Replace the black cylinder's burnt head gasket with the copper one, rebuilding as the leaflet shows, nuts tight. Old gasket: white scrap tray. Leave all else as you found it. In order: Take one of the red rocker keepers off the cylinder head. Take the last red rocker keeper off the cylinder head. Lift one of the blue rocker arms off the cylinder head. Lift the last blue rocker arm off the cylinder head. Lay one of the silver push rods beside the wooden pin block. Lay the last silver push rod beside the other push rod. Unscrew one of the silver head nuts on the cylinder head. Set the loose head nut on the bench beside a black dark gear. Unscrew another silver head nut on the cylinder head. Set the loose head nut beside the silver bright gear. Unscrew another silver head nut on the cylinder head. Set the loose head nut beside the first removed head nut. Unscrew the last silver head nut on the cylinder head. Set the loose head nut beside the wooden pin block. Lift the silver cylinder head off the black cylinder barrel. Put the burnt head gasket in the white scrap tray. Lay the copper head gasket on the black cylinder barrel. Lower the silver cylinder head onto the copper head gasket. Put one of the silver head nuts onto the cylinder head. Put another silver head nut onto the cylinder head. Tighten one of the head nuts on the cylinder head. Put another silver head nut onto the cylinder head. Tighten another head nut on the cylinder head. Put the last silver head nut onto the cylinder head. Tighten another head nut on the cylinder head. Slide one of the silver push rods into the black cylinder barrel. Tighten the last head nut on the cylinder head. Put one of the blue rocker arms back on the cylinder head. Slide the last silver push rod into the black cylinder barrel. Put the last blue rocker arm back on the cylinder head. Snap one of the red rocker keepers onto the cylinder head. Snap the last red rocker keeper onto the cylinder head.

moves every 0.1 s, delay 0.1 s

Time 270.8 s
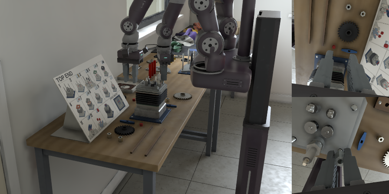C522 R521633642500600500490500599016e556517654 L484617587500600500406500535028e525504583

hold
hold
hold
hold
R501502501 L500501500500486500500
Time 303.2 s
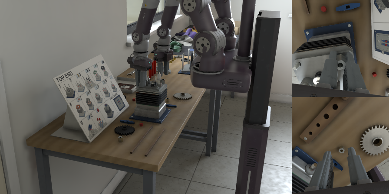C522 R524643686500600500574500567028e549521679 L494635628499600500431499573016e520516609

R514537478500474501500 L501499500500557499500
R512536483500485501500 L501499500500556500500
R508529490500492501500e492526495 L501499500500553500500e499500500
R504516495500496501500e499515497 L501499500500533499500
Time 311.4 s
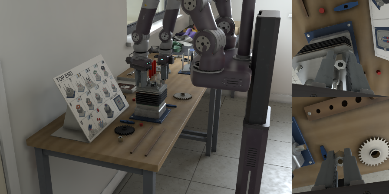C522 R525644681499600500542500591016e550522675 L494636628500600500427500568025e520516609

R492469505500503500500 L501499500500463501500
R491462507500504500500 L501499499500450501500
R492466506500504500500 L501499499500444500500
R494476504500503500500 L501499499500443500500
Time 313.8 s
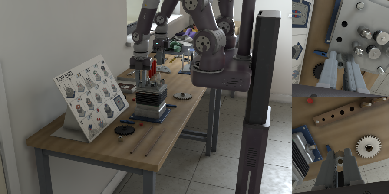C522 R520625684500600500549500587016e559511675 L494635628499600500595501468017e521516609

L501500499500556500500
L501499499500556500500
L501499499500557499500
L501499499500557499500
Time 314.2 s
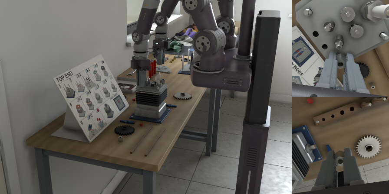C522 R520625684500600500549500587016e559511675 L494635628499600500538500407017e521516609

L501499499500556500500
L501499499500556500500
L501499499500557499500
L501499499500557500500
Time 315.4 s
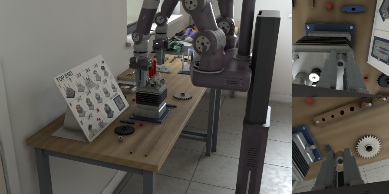C522 R520625684500600500549500587016e559511675 L494636628500600500419500559017e521517609

L501499499500557499500
L501499499500557500500
L501499500500556499500
L501499500500549499500
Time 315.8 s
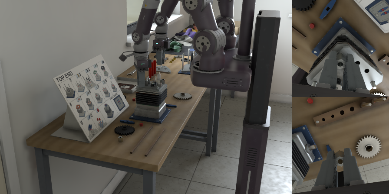C522 R520625684500600500549500587016e559511675 L494636628499600500492500600017e521517609

L501499499501528500500
L501499499501509500500
hold
hold
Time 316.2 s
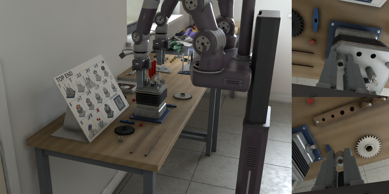C522 R520625684500600500549500587016e559511675 L494636628499600500538500593017e521517609

hold
L501499500500496500510
L501499500500489500508
L501499500500471500500
L501499499500453500500
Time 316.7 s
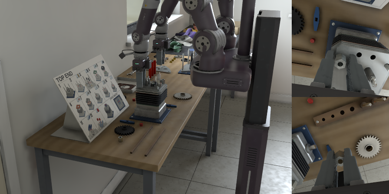C522 R520625684500600500549500587016e559511675 L494636628500600500531500595025e521517609

R501499500 L501499499500444500500
L501499500500443500500
L501499500500444500500
L501499499499444500500
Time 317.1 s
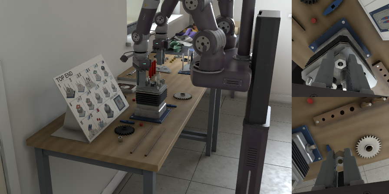C522 R520625684500600500549500587016e559511675 L494635628500600500455500589025e521517608

L501499499499443500500
L501499500500443501500
L501499500500443501500
L501500499500444500500
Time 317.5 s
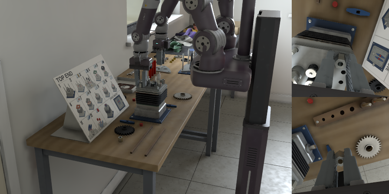C522 R520625684500600500549500587016e559511675 L494635628500600500403500524025e521517608

L500500499500444500500
L500499500499443500500
L501499500499443500500
L502499500500444500500
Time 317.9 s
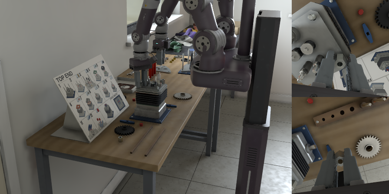C522 R520625684500600500549500587016e559511675 L494635628500600500419500442025e521517608

L501499499500444501500
L501499499500443501500
L501499500500443500500
L501499500500444500500
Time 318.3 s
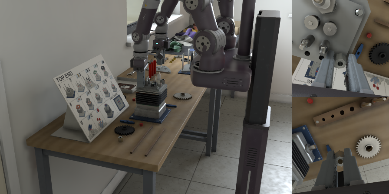C522 R520625684500600500549500587016e559511675 L494635628500600500491500400025e521517608

L501500499500443501500
L501500499500443501500
L501499500500444500500
L501499500500444500500
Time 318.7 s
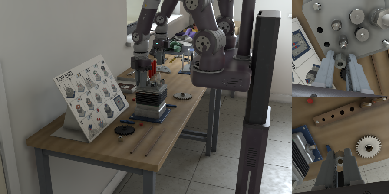C522 R520625684500600500549500587016e559511675 L494636628500600500570500429025e521517608

L501499499500443500500
L501499499500448501488
L501499499500471501500
L501499500500499500500
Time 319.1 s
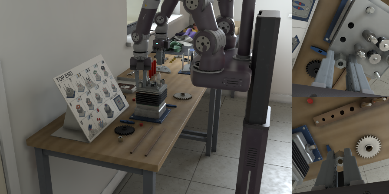C522 R520625684500600500549500587016e559511675 L494635628500600500600500504018e521517608

L501500500500527500500
L501500500500548500500
L501499500500556500500
L501499500500556499500
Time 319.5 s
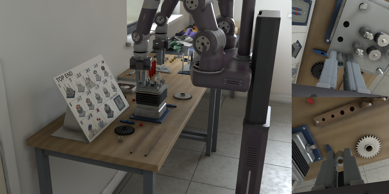C522 R520625684500600500549500587016e559511675 L494635628500600500596500472017e521517608

L501499500500556499500
L501499500500557499500
L501499500500557499500
L501499500500556499500
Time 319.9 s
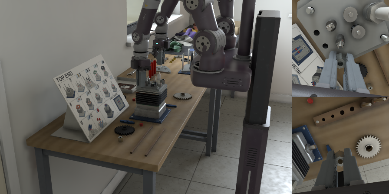C522 R520625684500600500549500587016e559511675 L494635628499600500541500409017e521517608

L501499500500556499500
L501499499500557499500
L501499499500557499500
L501499499500556499500
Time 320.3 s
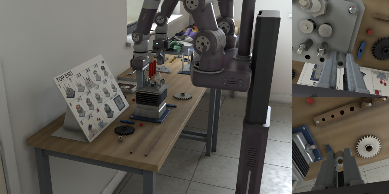C522 R520625684500600500549500587016e559511675 L494635628499600500458500409017e521517608

L501499499500556500500
L501499499500557500500
L501499499500557499500
L501499499500557499500
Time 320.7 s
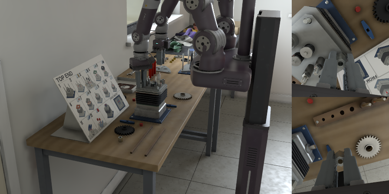C522 R520625684500600500549500587016e559511675 L494636628499600500404499473017e521517608

L501499499500556500500
L501499499500556500500
L501499499500557499500
L501499499500557499500
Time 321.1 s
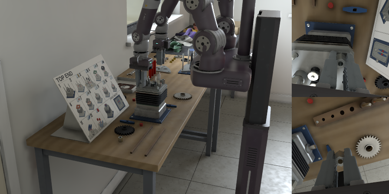C522 R520625684500600500549500587016e559511675 L494636628499600500416500555017e521517608

L501499499500557499500
L501499499500557499500
L501499499500556499500
L501499499500552499500
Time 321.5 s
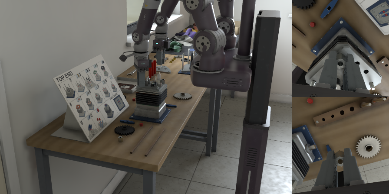C522 R520625684500600500549500587016e559511675 L494636628499600500488500599017e521517608

L501499499500533499500
hold
hold
L501499500500500500500
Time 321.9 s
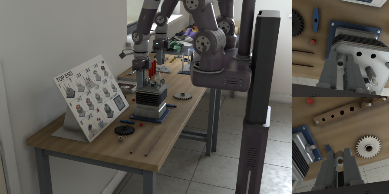C522 R520625684500600500549500587016e559511675 L494636628500600500537500593017e521517608

hold
hold
L501499500500496500510
L501499500500489500508
L501499499500472500500
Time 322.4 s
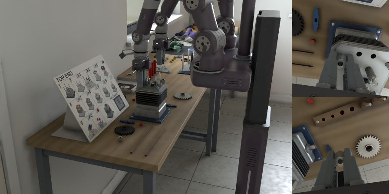C522 R520625684500600500549500587016e559511675 L494636628500600500535500594019e521517608

L501499499500455500500
L501499499500447500500
L500499500500446500500
L501499500500446500500
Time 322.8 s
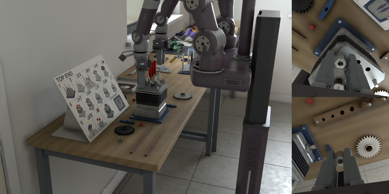C522 R520625684500600500549500587016e559511675 L494636628500600500477500597025e521517608

L501499500499446501500
L501499499499446501500
L501499499500446500500
L501499500500446500500
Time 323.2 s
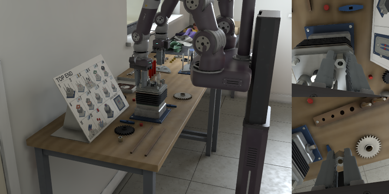C522 R520625684500600500549500587016e559511675 L494635628499600500413500549025e521517608

L500499500500446500500
L501499500500446500500
L501499499500446501500
L501499499499446501500
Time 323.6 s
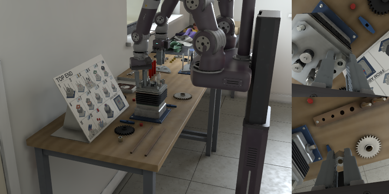C522 R520625684500600500549500587016e559511675 L494635628500600500405500470025e521517608

L501500500500446500500
L501500500500446500500
L501499499500446500500
L501499500500446500500
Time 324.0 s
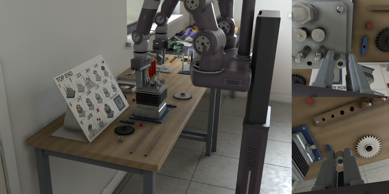C522 R520625684500600500549500587016e559511675 L494636628500600500457500410025e521517608

L501499500500446501500
L501499500500446501500
L501499499500450500476
L500499499500472500500
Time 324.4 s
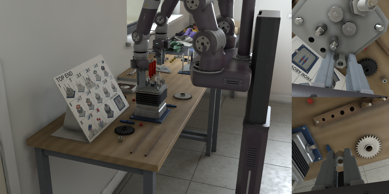C522 R520625684500600500549500587016e559511675 L494635628500600500537500407025e522517608

L500499499500499500500
L501499499500526500500
L501499499500544500500
L501499499500552500500
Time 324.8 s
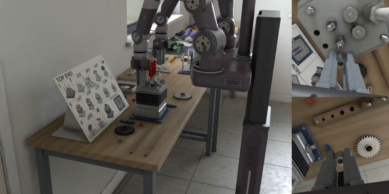C522 R520625685500600500549500587016e559511675 L494635628500600500545500410016e521517608

L501499499500553500500
L501499500500552500500
L501499500500552499500
L501499499500553499500
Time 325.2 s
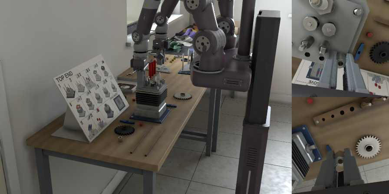C522 R520625684500600500549500587016e559511675 L494635628499600500468499405016e522517608

L501499499500553499500
L501499499500552499500
L501499499500552499500
L501499500500552499500
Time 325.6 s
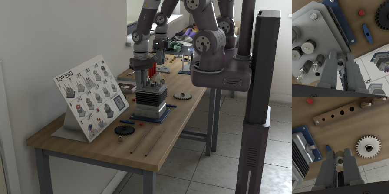C522 R520625684500600500549500587016e559511675 L494635628499600500410499457016e521517608

Re501500500 L501499500500552499500e496498502
L501499500500553499500
L501499500500553499500
L501499499500552499500
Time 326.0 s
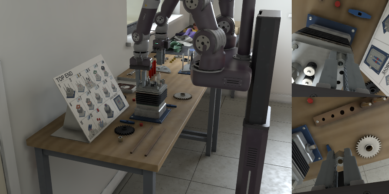C522 R520625684500600500549500587016e559511675 L494636628499600500406499535016e521517609

L501499499500552499500
L501499499500553499500
L501499499500551499500
L501499499500539499500
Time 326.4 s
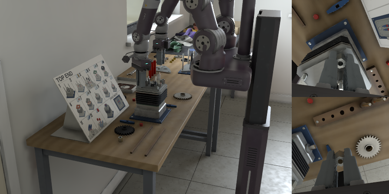C522 R520625684500600500549500587016e559511675 L494636628499600500459500591016e521517609

L501499499500527499500
L501499499500522499500
L501499499500521500500
L501499499500522500500
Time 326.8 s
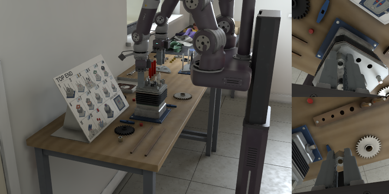C522 R520625684500600500549500587016e559511675 L494636628500600500504500600016e521517608

L501499499500521500500
L501499499500513500500
L501499499500506500500
hold
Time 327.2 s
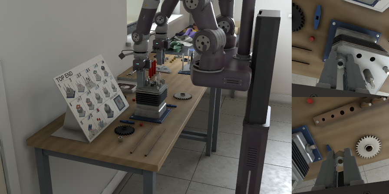C522 R520625684500600500549500587016e559511675 L494636628500600500527500596016e521517608

hold
R494500485500496500500 L501499499500503500510
R486502470500492500500 L501497499500502500509
R480503459500487500500 L501487499
